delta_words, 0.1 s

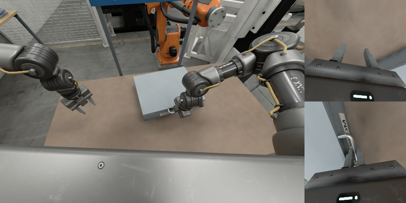R 155 580 289, -6 98 20, 27 21 -94, 10. L -342 489 267, 0 100 0, 57 0 83, 55. Base. Head 2 58. Camera 1491, 0 85 53, 100 0 0

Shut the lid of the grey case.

R right 0 tipaway 0 open 13 L right 0 B500500500 E501500
